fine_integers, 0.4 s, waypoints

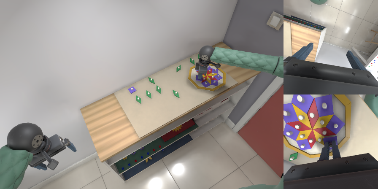R 735 -518 63, 0 0 -100, -71 71 0, 11. L 627 396 323, 0 0 -100, 0 100 0, 110. Base. Camera 263 186 990, 51 -26 -82, -55 -83 -8
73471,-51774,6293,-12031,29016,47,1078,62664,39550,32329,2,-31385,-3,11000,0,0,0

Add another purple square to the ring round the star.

73448,-51608,6258,-12019,29020,47,0,62615,39546,32369,3,-31394,-9,11000,-1,0,3
